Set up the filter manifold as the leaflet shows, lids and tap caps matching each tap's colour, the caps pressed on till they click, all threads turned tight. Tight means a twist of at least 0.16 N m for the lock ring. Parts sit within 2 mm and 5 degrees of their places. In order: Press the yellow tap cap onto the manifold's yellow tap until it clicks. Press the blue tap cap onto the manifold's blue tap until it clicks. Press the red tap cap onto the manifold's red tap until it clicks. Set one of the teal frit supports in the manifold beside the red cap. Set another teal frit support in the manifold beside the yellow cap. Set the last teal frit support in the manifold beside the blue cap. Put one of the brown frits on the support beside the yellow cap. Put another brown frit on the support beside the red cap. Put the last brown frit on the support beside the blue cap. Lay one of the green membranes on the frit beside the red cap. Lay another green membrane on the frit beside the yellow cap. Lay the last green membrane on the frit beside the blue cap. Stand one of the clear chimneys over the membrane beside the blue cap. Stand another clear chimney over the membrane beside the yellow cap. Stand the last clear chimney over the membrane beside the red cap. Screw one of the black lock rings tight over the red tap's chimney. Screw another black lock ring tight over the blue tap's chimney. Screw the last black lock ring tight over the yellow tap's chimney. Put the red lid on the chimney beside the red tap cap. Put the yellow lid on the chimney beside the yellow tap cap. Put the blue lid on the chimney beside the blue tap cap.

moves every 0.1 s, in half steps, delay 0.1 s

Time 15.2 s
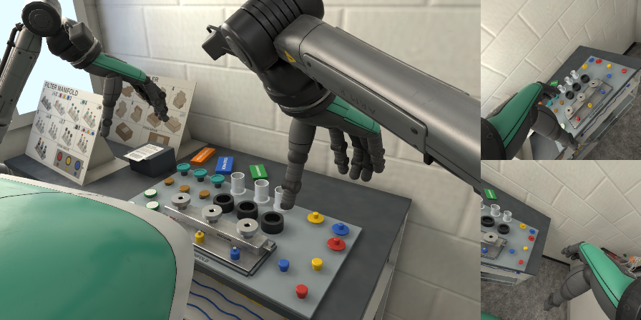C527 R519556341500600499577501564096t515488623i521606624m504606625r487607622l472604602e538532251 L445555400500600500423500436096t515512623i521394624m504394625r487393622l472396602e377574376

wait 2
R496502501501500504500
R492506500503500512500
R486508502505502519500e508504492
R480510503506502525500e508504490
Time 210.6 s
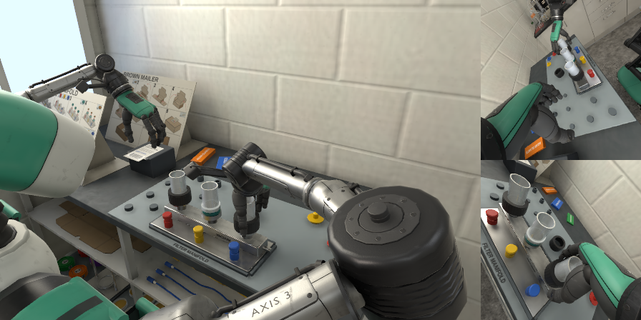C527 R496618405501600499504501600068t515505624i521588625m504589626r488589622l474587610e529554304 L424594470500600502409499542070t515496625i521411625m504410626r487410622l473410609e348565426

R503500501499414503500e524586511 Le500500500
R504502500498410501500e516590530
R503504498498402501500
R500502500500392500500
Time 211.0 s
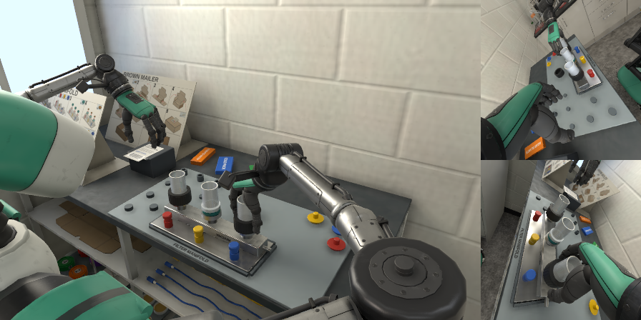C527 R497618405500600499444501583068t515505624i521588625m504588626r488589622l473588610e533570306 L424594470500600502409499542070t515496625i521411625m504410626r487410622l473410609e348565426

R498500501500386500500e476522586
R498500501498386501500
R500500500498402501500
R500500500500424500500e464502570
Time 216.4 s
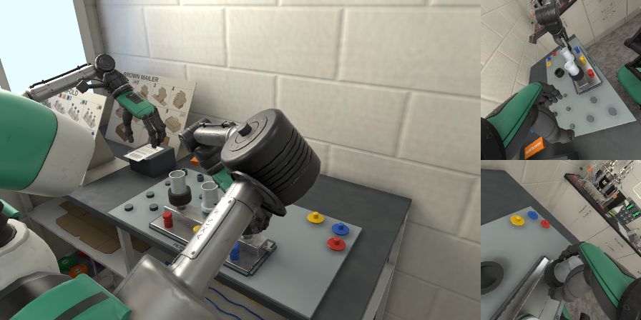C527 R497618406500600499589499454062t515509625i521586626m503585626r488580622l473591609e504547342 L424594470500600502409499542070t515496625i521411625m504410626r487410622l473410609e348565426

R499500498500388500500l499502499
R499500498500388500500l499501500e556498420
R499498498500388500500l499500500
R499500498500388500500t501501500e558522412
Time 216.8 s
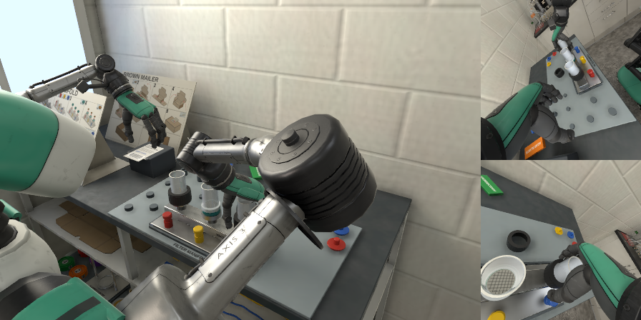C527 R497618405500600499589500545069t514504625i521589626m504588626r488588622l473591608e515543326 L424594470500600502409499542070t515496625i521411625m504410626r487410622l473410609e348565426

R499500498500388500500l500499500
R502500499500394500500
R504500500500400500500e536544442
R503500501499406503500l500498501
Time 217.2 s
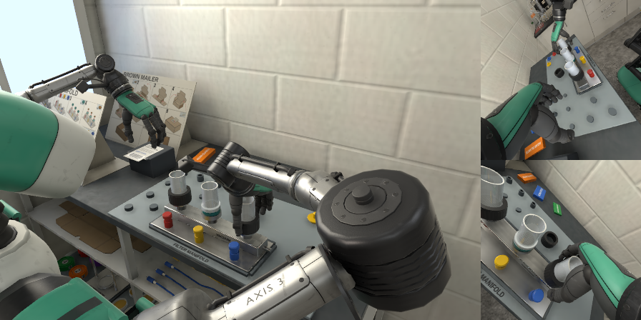C527 R496618405501600499529501596068t515505625i521589626m504588626r488588622l472591608e526550308 L424594470500600502409499542070t515496625i521411625m504410626r487410622l473410609e348565426

R503500501499412503500
R503502501499414503500l500499501e526572496
R503502501498410501500l500501500e523590514 Le500500500
R504504500498408501500e513584532
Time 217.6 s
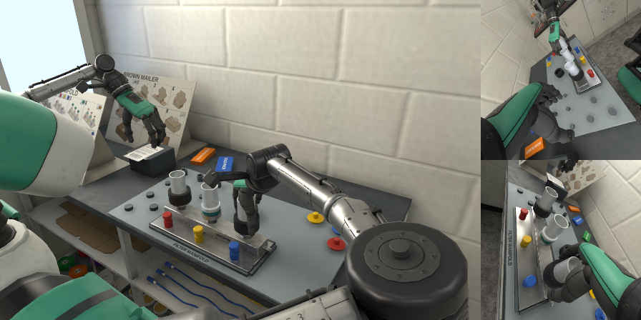C527 R496618405501600499464501593068t515505625i521589626m504588626r488588622l472589609e532561303 L424594470500600502409499542070t515496625i521411625m504410626r487410622l473410609e348565426

R502504499498400501500
R500500500498392501500
R498500501500388500500
R498500501500388500500e464512596
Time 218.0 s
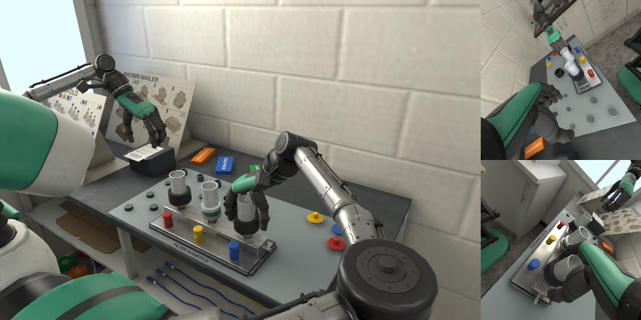C527 R497618405500600499410501543068t515505625i521589626m504588626r488588622l472591609e532575314 L425594470500600502409499542070t515496625i521411625m504410626r487410622l473410609e348565426

R500500500498402501500
R500498500498424501500e462490567
R499498498499456498500
R499498498499482498500
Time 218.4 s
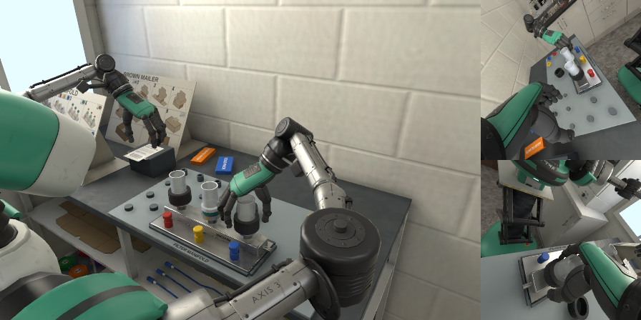C527 R497618405499600499402499481068t515505625i521589626m504588626r488588622l472591609e525577331 L425594470500600502409499542070t515496625i521411625m504410626r487410622l473410609e348565426

hold
hold
hold
hold
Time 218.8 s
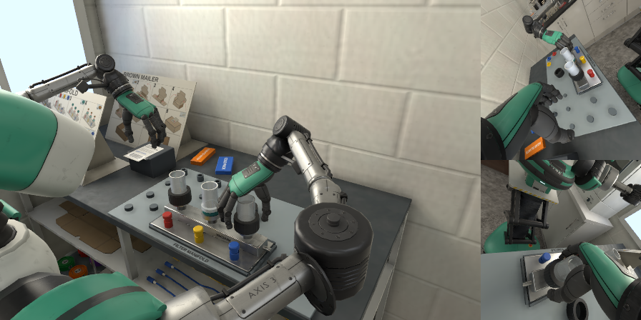C527 R497618405499600499403499477068t515505625i521589626m504588626r488588622l472591609e523576333 L425594470500600502409499542070t515496625i521411625m504410626r487410622l473410609e348565426

R499498498502504499500t500503500i500497500m500496500r500496500l500496500
R499498498502506499500t500504500i500496500m500495500r500495500l500495500
R500498500500506500500t500504500m500495500l500495500
R500500500500508500500t500504500i500496500m500495500r500495500l500495500
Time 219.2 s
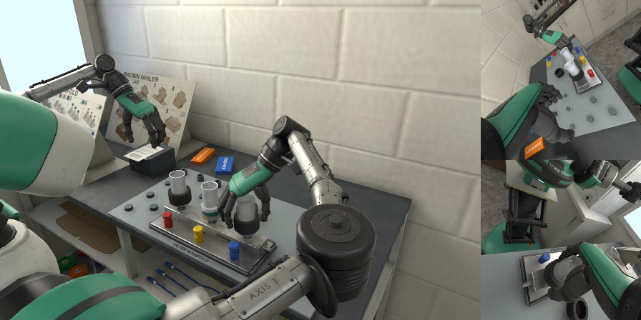C527 R496618405500600500402500480062t515508625i521586626m504584626r488585622l472586609e524576332 L424594470500600502409499542070t515496625i521411625m504410626r487410622l473410609e348565426

R500500500500512500500t500504500i500496500m500495500r500495500l500494500
R500500500500518500500t500504500i500496500m500494500r500495500l500494500
R502500499500534500500t500499500i500496500m500500499r500495500l500494500
R502500499500552500500t500503500i500499500m500498499l500498500e524490452
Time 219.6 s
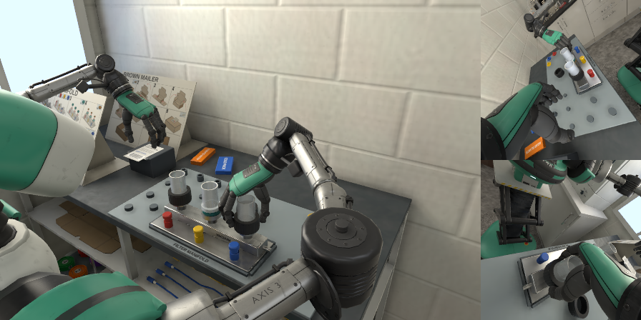C527 R496618405500600499400500491056t515511625i521582626m504581626r488579622l472579609e525576330 L424594470500600502409499542070t515496625i521411625m504410626r487410622l473410609e348565426

R502500499500576500500t500512499i500495500m500496499
R502498499502596499500t501521497i500490499m500493499
R502498499502606499500t501521497i500489499m500492499
R500500500503608501500t501522496i499487498m500490498r500498500l500499500e518470420
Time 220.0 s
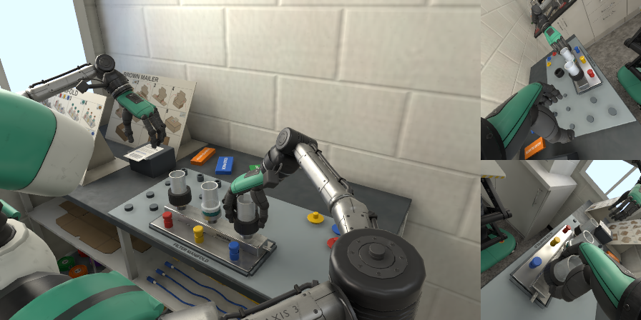C527 R497618405501600499412502548053t515513624i521582626m504581625r488576622l472578609e531574317 L424594470500600502409499542070t515496625i521411625m504410626r487410622l473410609e348565426

R498498501503602501500t501521497i499486498
R498498501503594501500
R500498500501590502500l500499500e494456475
R500498500501588502500
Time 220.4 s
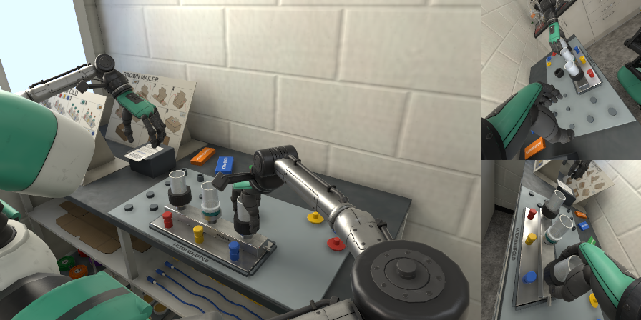C527 R496618405501600499467501594053t515513624i521581625m504580625r488575622l472577609e533567304 L424594470500600502409499542070t515496625i521411625m504410626r487410622l473410609e348565426

R498498501500590500500
R498498501500596500500e481458533
R500498500503602501500
R500498500502606499500e466460569
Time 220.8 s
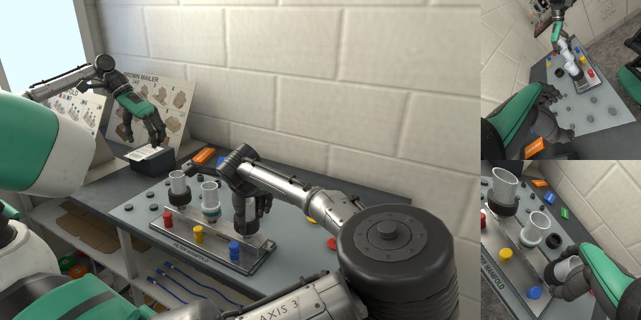C527 R496619405500600499534501594053t515513624i521581625m504581625r488575622l472576609e530558306 L425594470500600502409499542070t515496625i521411625m504410626r487410622l473410609e348565426

R500498500500608500500
R501498502500608500500e450472589
R501498502502608499500
R500498500502608499500e444490583
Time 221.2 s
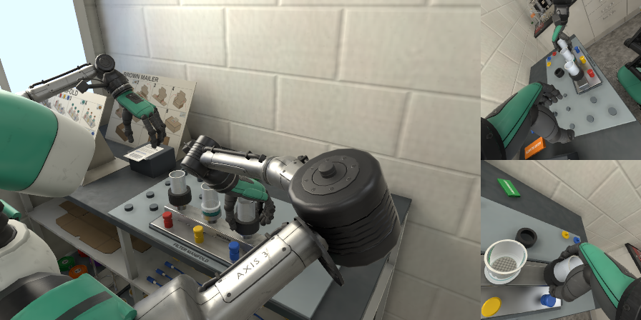C527 R497619405500600499590500543053t515513625i521580625m504580625r488575622l472576609e522552322 L424594470500600502409499542070t515496625i521411625m504410626r487410622l473410609e348565426

R500498500500608500500e442496577
R500498500500608500500e438492567
R500498500500608500500
R499498498500608500500e450510553
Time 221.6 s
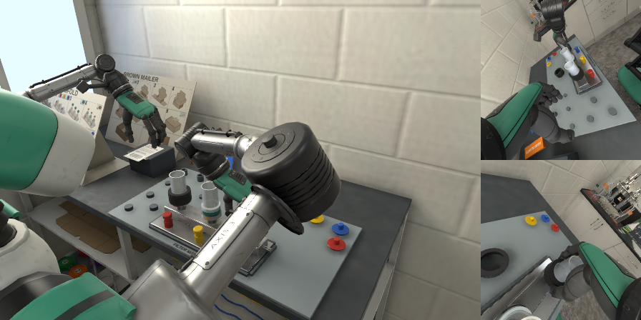C527 R497618405500600500594500465053t512513624i522580625m504581625r488575622l472576609e510550338 L425594470500600502409499542070t515496625i521411625m504410626r487410622l473410609e348565426

R499498498500604500500t506522496i498488498e456510542
R499496498500586500500t510522497e469510529
R500498500500562500500t514522497e477506519
R504498502500534500500t517521497
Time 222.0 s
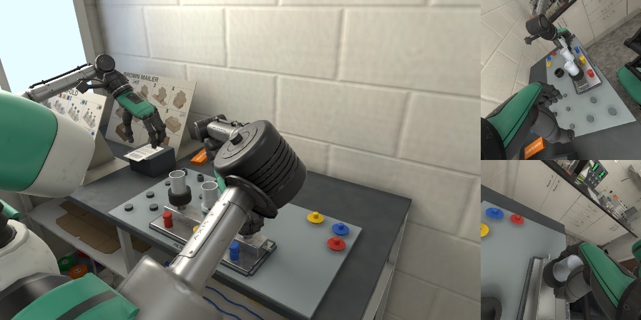C527 R496618405500600499552499414049t506515624i522581625m504578625r488575622l472576609e502552347 L424594470500600502409499542070t515496625i521411625m504410626r487410622l473410609e348565426

Rt518520497i498487499
R508498505t520520497
hold
Rt513514499i499490499m500495499
Rt504504500i500497500m500499500
Rt499499500i500501500m500501500r500501500l500501500
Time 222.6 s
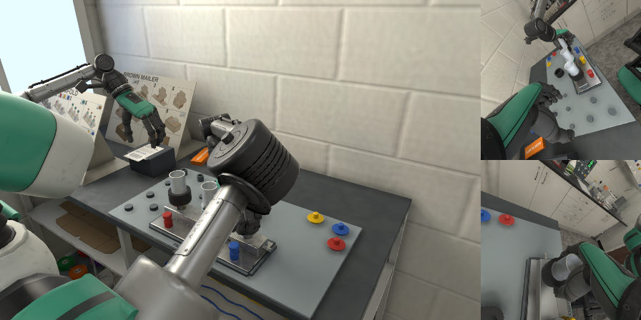C527 R496618405501600498544498410049t506516624i521581626m504578625r488575622l472576609e500553349 L424594470500600502409499542070t515496625i521411625m504410626r487410622l473410609e348565426

Rt500499500i500501500m500501500r500502500l500502500
Rt501498500i500502500m500501500r500503500l500503500
Rt502498500i500502500m500502500r500503500l500503500
R503500501t504493500i500506500m500505500r500508500l500508500
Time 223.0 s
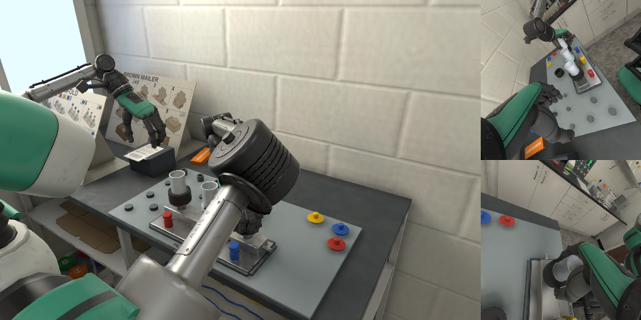C527 R496618405501600499543498410054t504513623i521583626m504581625r488576622l472578609e500553349 L425594470500600502409499542070t515496625i521411625m504410626r487410622l473410609e348565426

Rt508489501i500508500m501510500r500513500l500513499
Rt508492501i500505500m500508500
Rt506497501i500501500m500504500
hold
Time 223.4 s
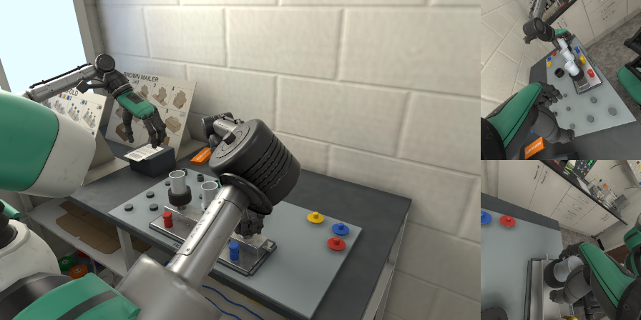C527 R497618405501600499543499410072t511504624i522590626m504590625r488588622l472591608e500553349 L425594470500600502409499542070t515496625i521411625m504410626r487410622l473410609e348565426

Rt502501500m500499500
R499496498500494500500
R499486498500468500500
R500474500500444500500e501464478
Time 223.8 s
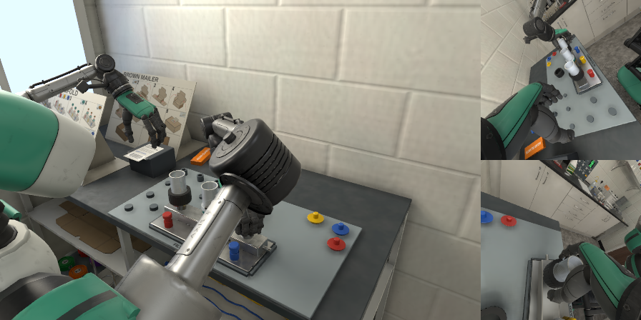C527 R497618405501600499544499410071t515504624i522590626m504590625r488590622l472592608e500552349 L424594470500600502409499542070t515496625i521411625m504410626r487410622l473410609e348565426

R500468500500430500500
R499466498500426500500
R499468498500424500500
R499468498500424500500
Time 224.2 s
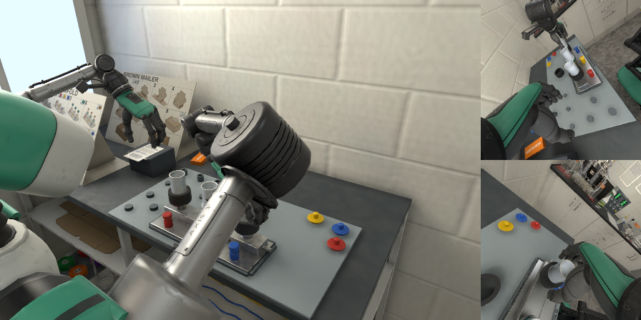C527 R497611405500600499585499447071t515504624i522590626m504590625r488590622l472592608e502545342 L424594470500600502409499542070t515496625i521411625m504410626r487410622l473410609e348565426

R499468498500426500500e522468448
R500468500500426500500
R499468498500426500500
R500466500500428500500
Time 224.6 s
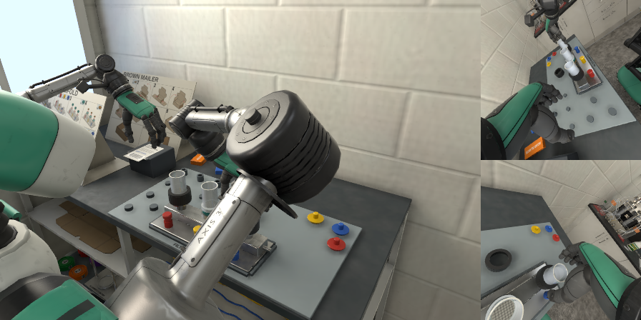C527 R497604405500600499600500500071t515504624i522590626m504590625r488590622l472592608e507539332 L424594470500600502409499542070t515496625i521411625m504410626r487410622l473410609e348565426

R501468502500436500500e531494447
R499472510500446500500e522496460
R500488531500458500500
R502508556500466500500
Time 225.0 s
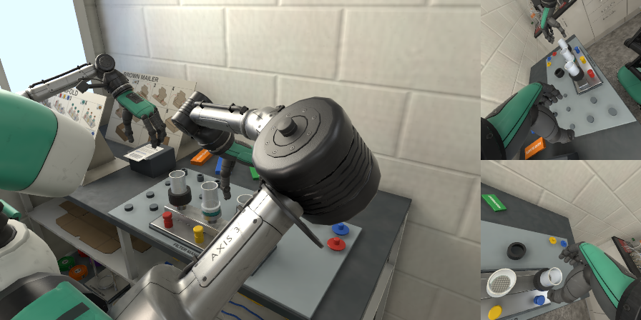C527 R497598407500600499590500543071t515504624i522590626m504590625r488590622l472592608e513537321 L425594470500600502409499542070t515496625i521411625m504410626r487410622l473410609e348565426

R502532579500462500500
R504552592500454500500
R504566592500450500500e502548548
R502574586502450499500e502550544
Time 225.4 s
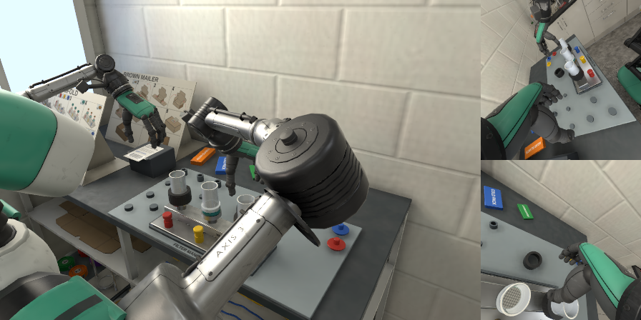C527 R497606424500600498573501569071t515504624i522590626m504590625r488590622l472592608e514544328 L424594470500600502409499542070t515496625i521411625m504410626r487410622l473410609e348565426

R502576570503454501500e505554537
R503574553503460501500e508554528
R503560531503470501500e507540519
R501538513503482501500
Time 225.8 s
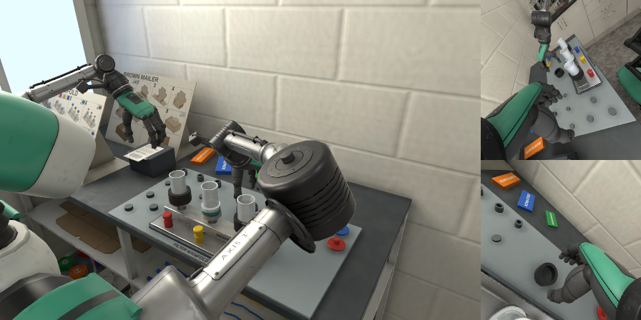C527 R498622438501600499547501588071t515504624i522590626m504590625r488590622l472592608e515555336 L424594470500600502409499542070t515496625i521411625m504410626r487410622l473410609e348565426

R499518503
R499506498500498500500
hold
hold
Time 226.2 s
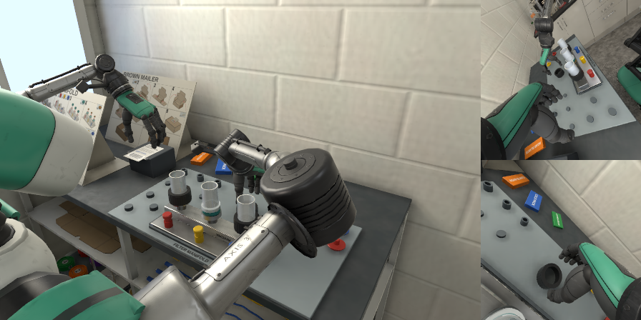C527 R498625438501600499542500591071t515504624i522590626m504590625r488590622l472592608e516558337 L424594470500600502409499542070t515496625i521411625m504410626r487410622l473410609e348565426

R499508498
R496518498501502502500
R497524499
R500524500
